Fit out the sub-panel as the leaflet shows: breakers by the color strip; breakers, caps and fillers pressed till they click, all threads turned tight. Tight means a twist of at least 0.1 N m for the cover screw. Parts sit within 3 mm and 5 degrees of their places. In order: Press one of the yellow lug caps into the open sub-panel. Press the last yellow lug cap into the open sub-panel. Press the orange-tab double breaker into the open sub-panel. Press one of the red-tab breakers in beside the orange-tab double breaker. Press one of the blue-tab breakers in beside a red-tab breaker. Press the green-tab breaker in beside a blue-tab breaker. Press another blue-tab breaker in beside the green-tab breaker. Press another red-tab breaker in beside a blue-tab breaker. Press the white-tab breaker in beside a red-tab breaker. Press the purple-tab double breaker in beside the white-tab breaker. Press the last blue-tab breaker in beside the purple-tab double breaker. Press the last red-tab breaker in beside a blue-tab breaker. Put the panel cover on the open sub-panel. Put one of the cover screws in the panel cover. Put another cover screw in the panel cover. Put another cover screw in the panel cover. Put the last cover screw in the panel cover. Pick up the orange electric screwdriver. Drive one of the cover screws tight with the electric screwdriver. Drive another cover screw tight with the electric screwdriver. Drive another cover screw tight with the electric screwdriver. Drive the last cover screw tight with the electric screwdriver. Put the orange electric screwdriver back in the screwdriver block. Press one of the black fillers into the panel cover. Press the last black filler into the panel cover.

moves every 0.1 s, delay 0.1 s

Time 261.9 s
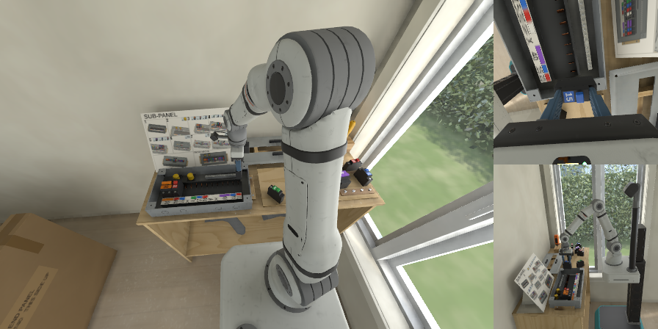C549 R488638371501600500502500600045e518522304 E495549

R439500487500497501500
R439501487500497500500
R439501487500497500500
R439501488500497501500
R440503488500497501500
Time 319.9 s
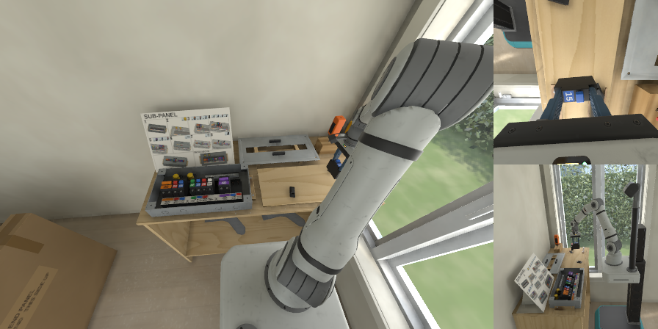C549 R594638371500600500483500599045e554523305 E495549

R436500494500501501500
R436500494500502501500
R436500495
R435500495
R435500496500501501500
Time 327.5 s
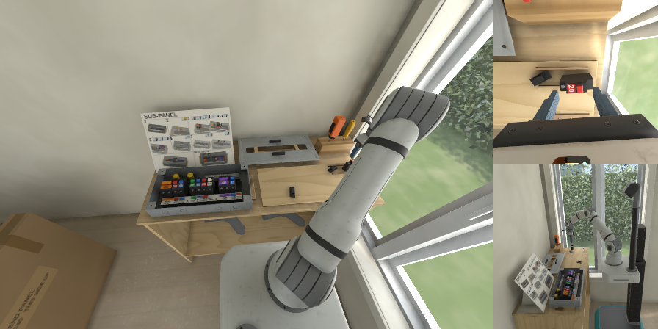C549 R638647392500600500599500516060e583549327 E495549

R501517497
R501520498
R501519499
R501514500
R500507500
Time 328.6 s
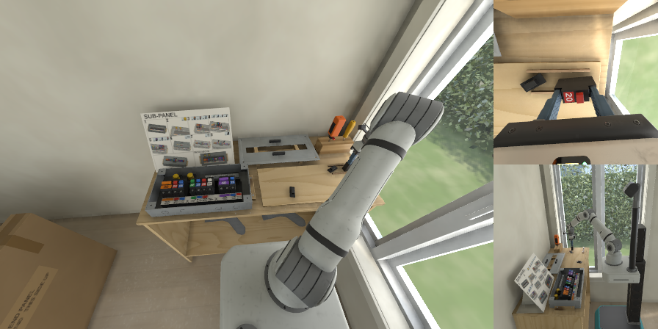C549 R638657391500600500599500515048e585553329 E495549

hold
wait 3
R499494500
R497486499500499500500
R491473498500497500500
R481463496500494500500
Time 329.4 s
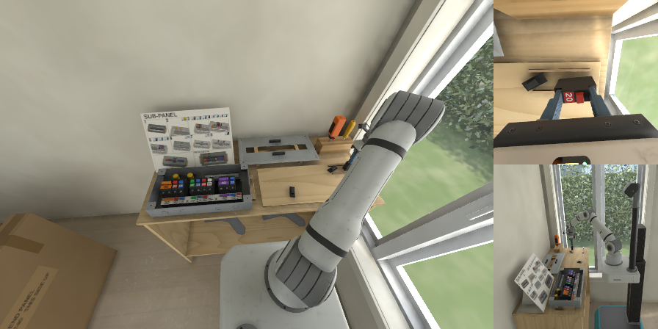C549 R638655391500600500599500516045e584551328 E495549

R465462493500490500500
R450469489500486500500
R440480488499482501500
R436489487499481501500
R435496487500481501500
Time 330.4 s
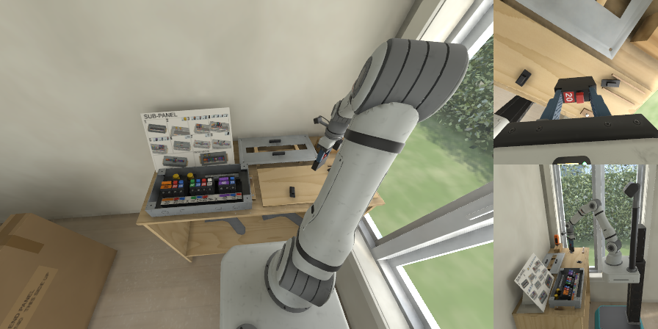C549 R583638381501600501576499566045e552525310 E495549

R435500487499481501500
R434500487500481501500
R435500487500481501500
R435499487500481501500
R435499488500481501500
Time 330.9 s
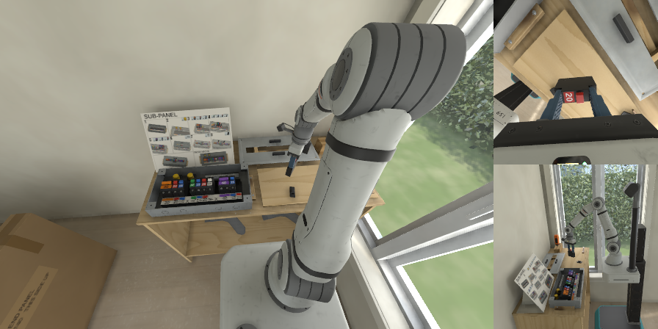C549 R549638374501600500548499588045e538520302 E495549

R435500487500481500500
R435500488500480500500
R434500488499480501500
R434500488499481501500
R437503489500482501500
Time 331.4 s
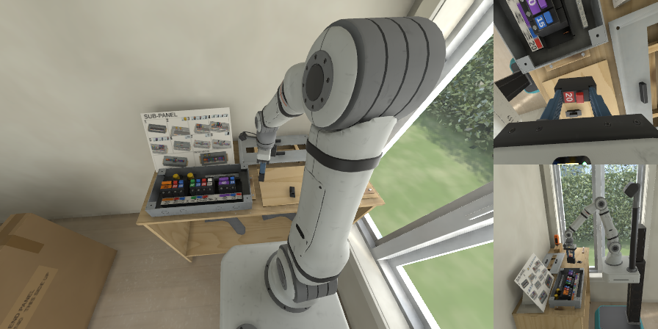C549 R514638368501600500514500599045e528519298 E495549

R450513491500485501500
R466523494500490501500
R482524498500495501500
R494518499
R499509500
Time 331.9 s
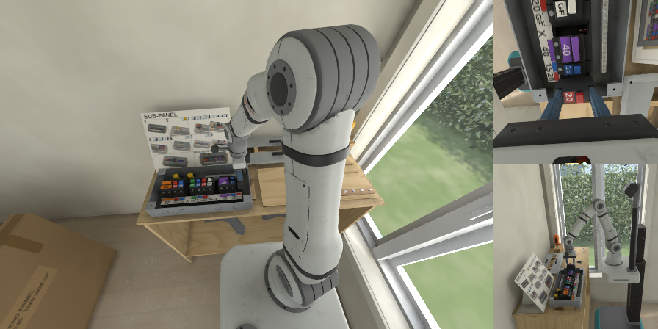C549 R491646363500600500492500600045e519521302 E495549

hold
hold
hold
R498503500
R495506500
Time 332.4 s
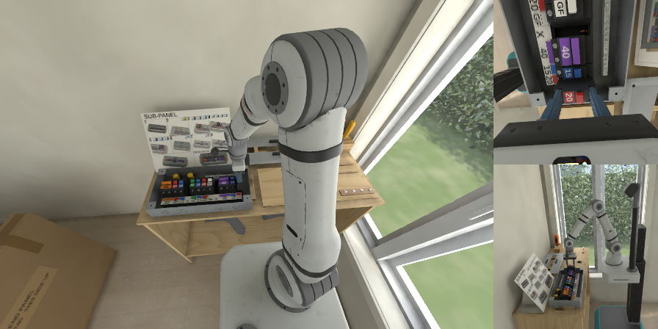C549 R491649364500600500492500600045e518522304 E495549

R495509500
R498510500
R500511500
R500511500
R500511500
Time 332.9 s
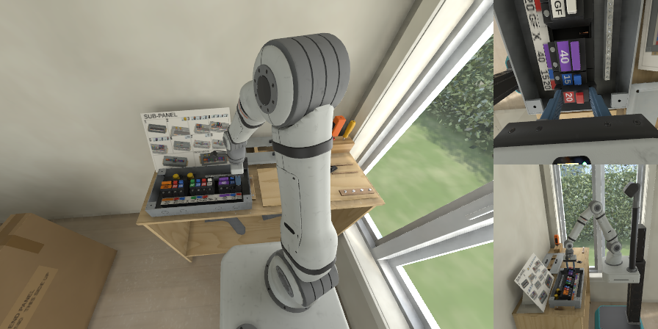C549 R489654364500600500492500600045e516524308 E495549

R500511500
R500510500
R500509500
R500510501
R500513501
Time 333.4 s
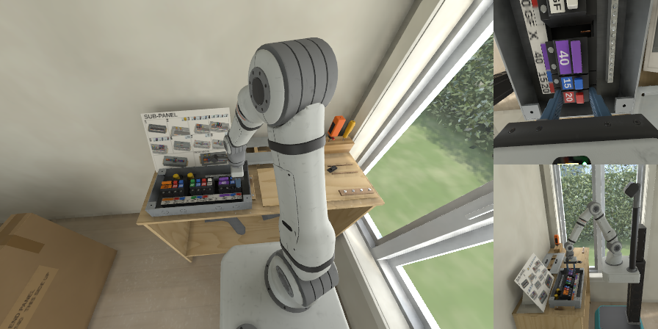C548 R489657364500600500492500600045e514526312 E495549

hold
hold
hold
R500506501499500500510
R500501501
R500499501
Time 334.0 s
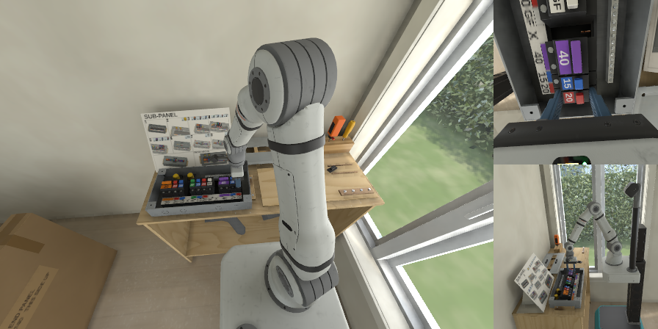C549 R489658364500600500492500600045e514526311 E495549

hold
hold
R500498499
R500493500
R502487502500500500474
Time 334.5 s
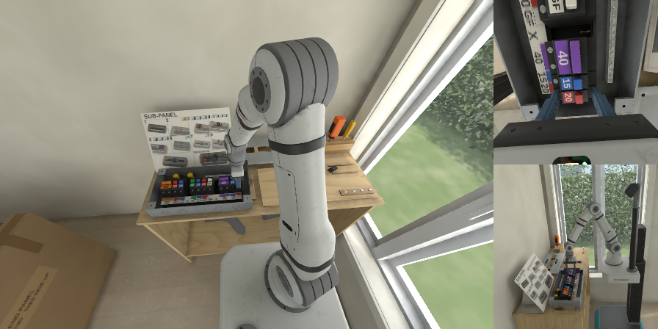C549 R489657364500600500492500600056e515525310 E495549

R510482509
R521481519
R534488532
R544496542
R548500547
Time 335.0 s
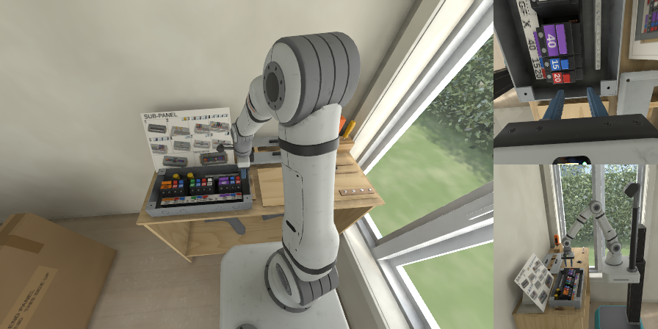C549 R498649372500600500492500600035e520524310 E495549

R549500547
R550500546
R550501547
R550501547
R549501546
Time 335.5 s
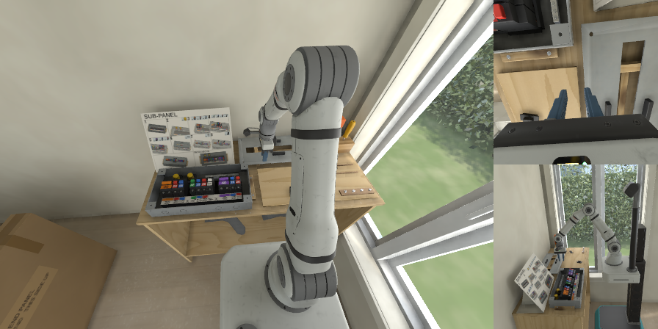C549 R524649396499600499492500600030e530531324 E495549

R543506541
R535512533
R521515521
R509514509
R502508502
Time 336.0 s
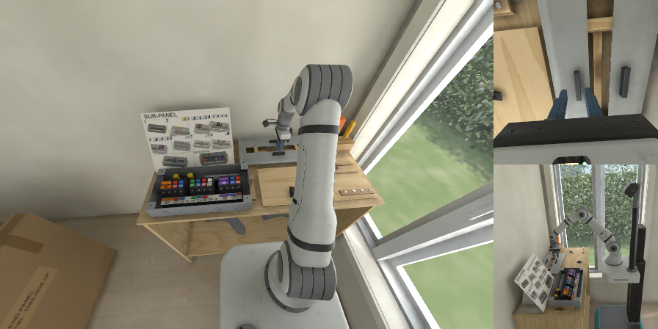C549 R544654414500600499492501600030e539541337 E495549

hold
hold
R500505500500500500492
R500510500
R500517499
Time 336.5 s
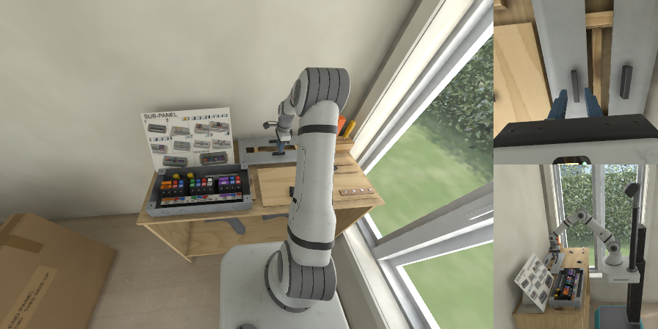C549 R545657415500600500492500600029e539543339 E495549

R500519499
R500517499
R500513500
R500507500
hold
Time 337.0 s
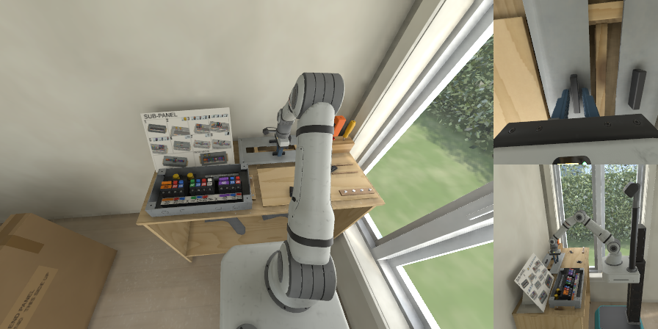C549 R545665415500600499492501600022e539547343 E495549

hold
R500499499501500500478
hold
hold
hold
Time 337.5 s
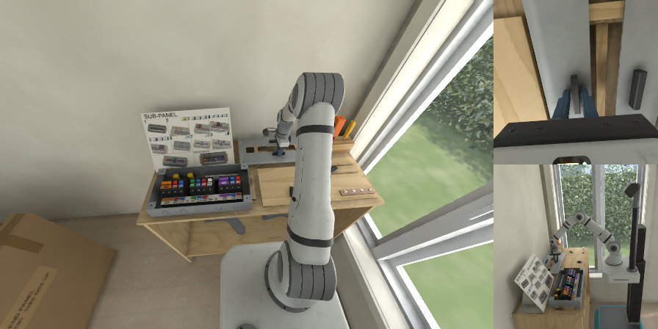C549 R545665415500600500492500600015e539546343 E495549

hold
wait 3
R500494500
R500485500
R500470501500500500500
R500457500
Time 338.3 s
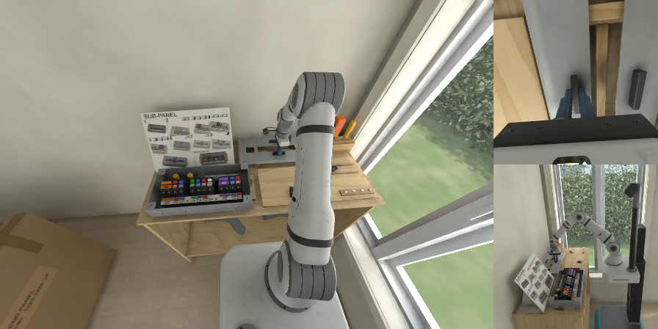C549 R545664414500600499492501600012e539546341 E495549

R501449496
R503450490
R507459478
R510470468
R511481460
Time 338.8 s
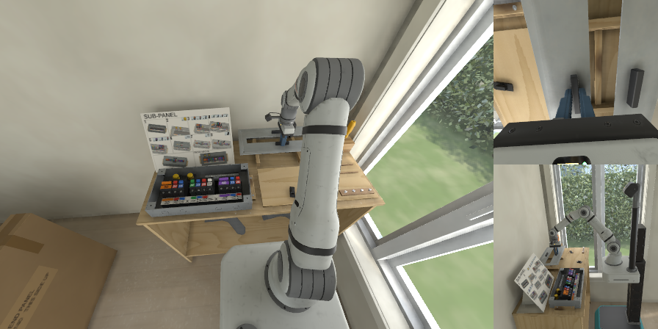C549 R546642410500600499491501600012e539535330 E495549

R509490457
R500496455
R489497456
R478497461
R470497466
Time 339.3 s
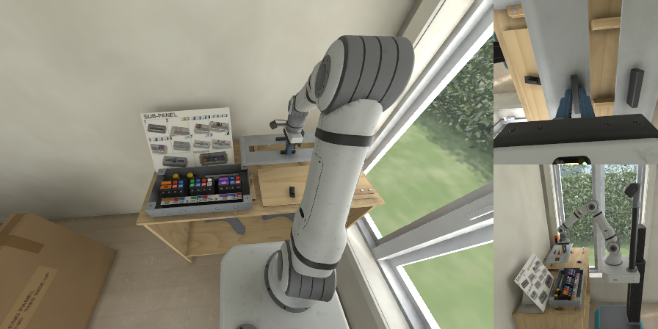C549 R547638388500600499492501600012e539524312 E495549

R464497472
R461497476
R459497479
R458497482
R456496484
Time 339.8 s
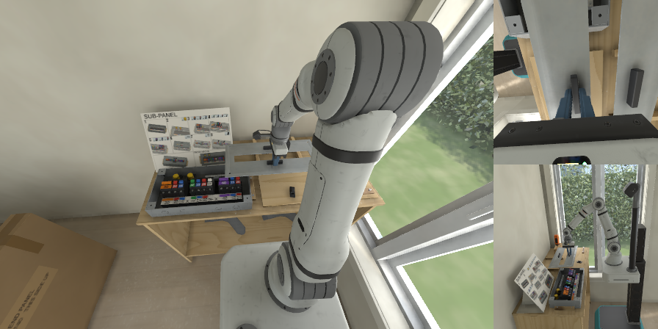C549 R529638373501600499492501600012e532520301 E495549

R456496485
R456497486
R456497486
R456497486
R456497486
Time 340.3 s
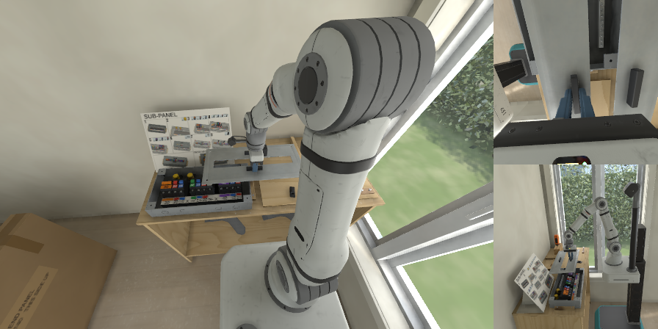C549 R506638365500600499492501600012e526519296 E495549

R455497486
R455497487
R455497487
R456497486
R455496486
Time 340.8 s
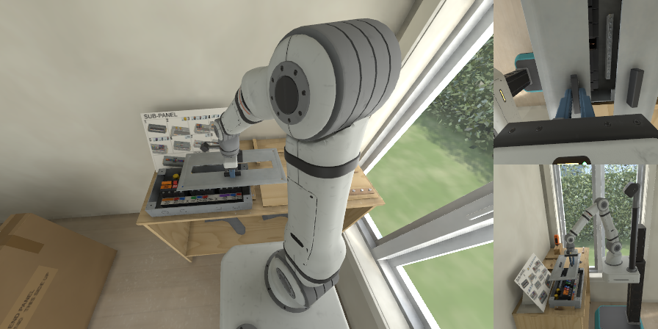C549 R482638357500600499492501600012e519519295 E495549

R455497487
R455499487
R457503487
R461510488502500500500
R467518490
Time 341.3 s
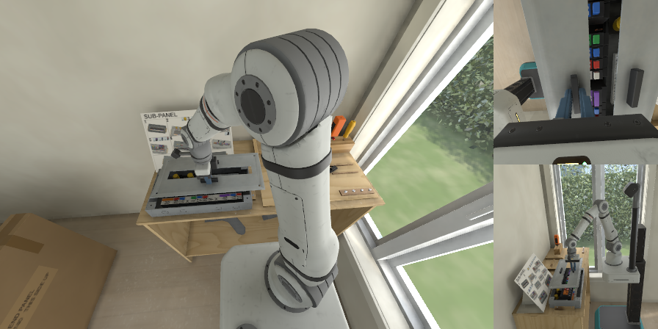C549 R459639350500600499492501600012e509522296 E495549

R479519494
R491514498
R498506500
hold
hold
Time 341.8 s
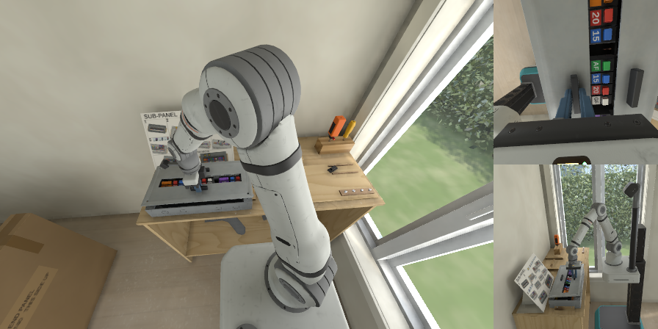C549 R449648346500600499492501600012e500526300 E495549

hold
hold
R500497501503500500500
R500498501
R499501501
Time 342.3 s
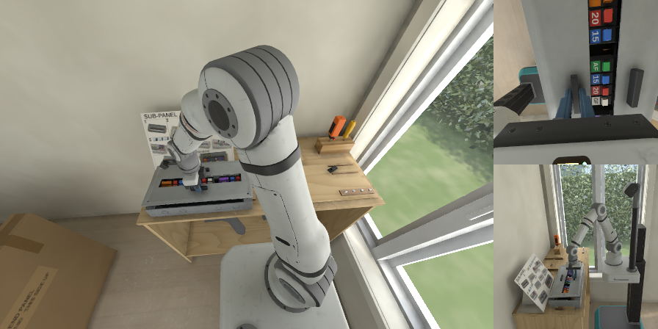C549 R449648347501600500492500600012e500526300 E495549

R499505501
R500507501
R501507500
R500506500
R500506500
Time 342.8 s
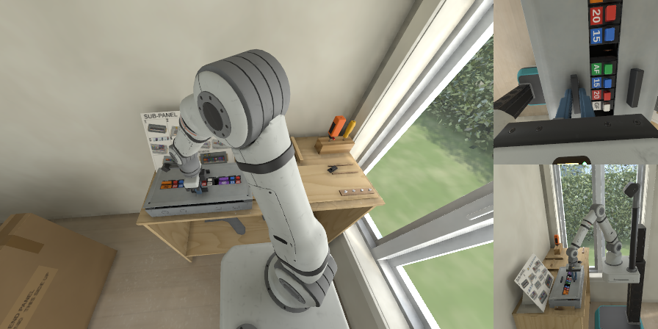C549 R449652347500600500492500600012e498527302 E495549

R500507500
R501507500
R500506501
R500505501
hold
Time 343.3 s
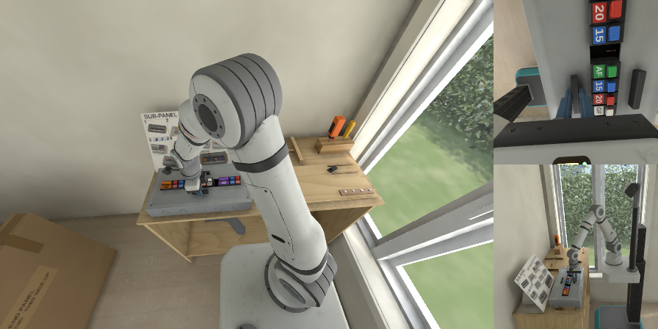C549 R449656347500600501492499600012e496529304 E495549

hold
R500504501499500500510
R500500501499500500511
R500499501
hold
hold
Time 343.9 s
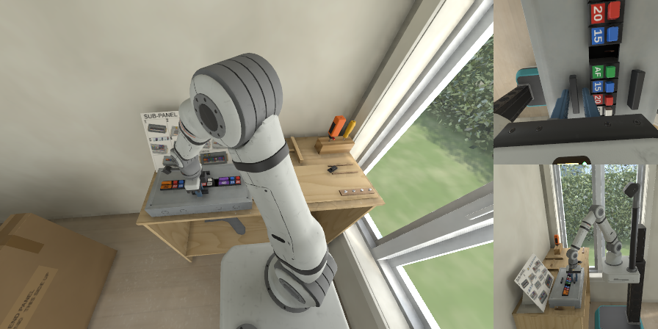C549 R449655347500600500492500600023e496529304 E495549

R501499499
R501493499
R502486500
R512478500
R526475501
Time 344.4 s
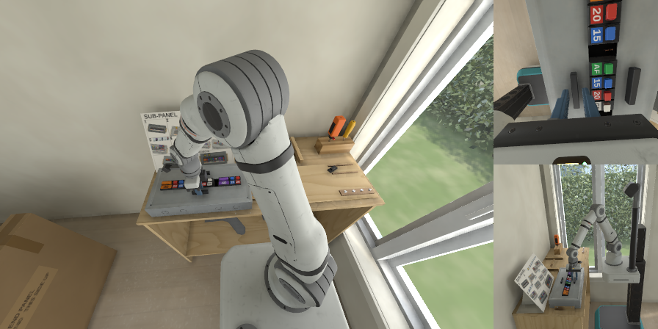C549 R451650347500600500492500600023e500526301 E495549

R545482502
R559493503
R565499503
R566500503
R567500503
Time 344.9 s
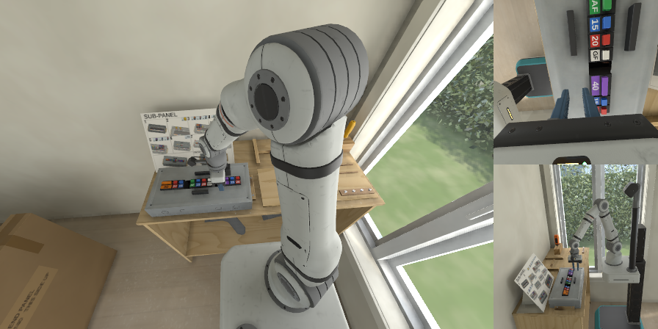C549 R477645349500600500492500600023e514520296 E495549

R567500504
R567500503
R566500503
R566500503
R567500504
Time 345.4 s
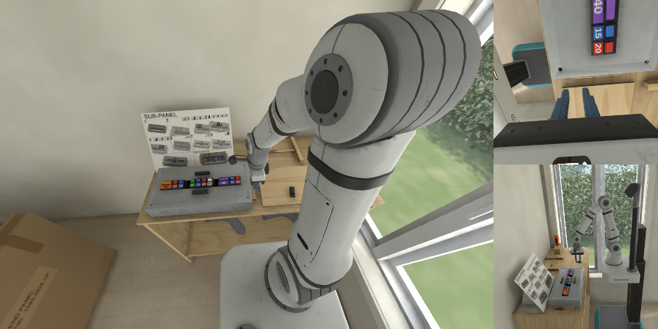C549 R512645350499600500492500600023e527517290 E495549

R567500504500500500500
R567501504
R567501504
R566500504
R567500504
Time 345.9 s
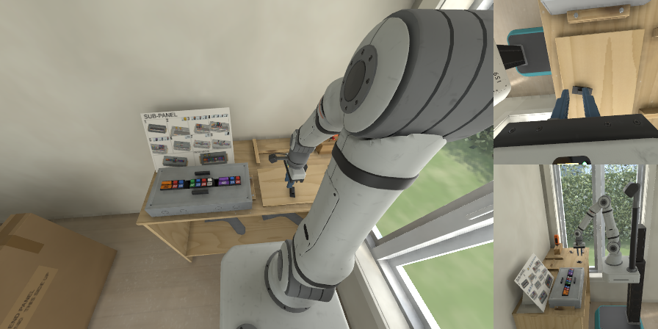C549 R551645352499600500492499600023e538517291 E495549

R567500504
R567500505
R568500505
R568501505
R568502505
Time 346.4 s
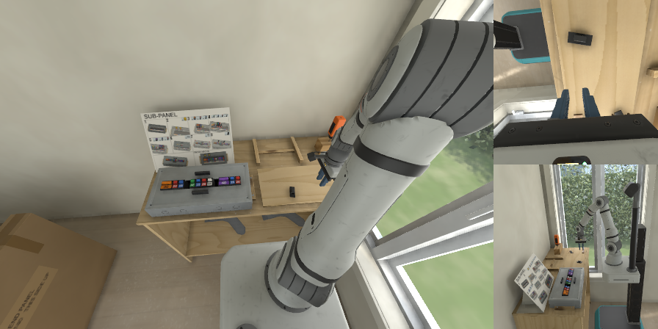C549 R583645354499600500492499600023e548519296 E495549

R566508505
R563515504
R551526504
R536532503
R519528502
